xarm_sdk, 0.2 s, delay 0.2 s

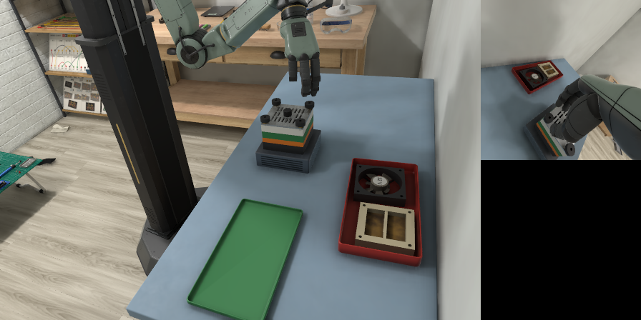R 545 -1 198, 0 0 -100, 51 -86 0, 40, tips 19 27 149, 31 86 150, 8 86 150, -13 49 77. Camera 876 -818 623, -46 66 -60, 86 50 -12
arm.set_servo_cartesian([545.2, -1.2, 197.6, -179.9, -0.1, 30.9])
arm.set_gripper_position(295)
arm.move_thumb(18.9, 26.6, 148.8)
arm.move_index(30.6, 85.7, 150.4)
arm.move_middle(7.9, 85.8, 149.8)
arm.move_ring(-13.4, 49.4, 76.8)

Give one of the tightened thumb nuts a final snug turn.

arm.set_servo_cartesian([521.1, -1.6, 238.2, -180.0, -0.1, 54.0])
arm.set_gripper_position(544)
arm.move_thumb(19.3, 8.6, 148.6)
arm.move_index(30.8, 103.6, 150.2)
arm.move_middle(8.0, 103.5, 149.9)
arm.move_ring(-13.4, 48.7, 79.7)
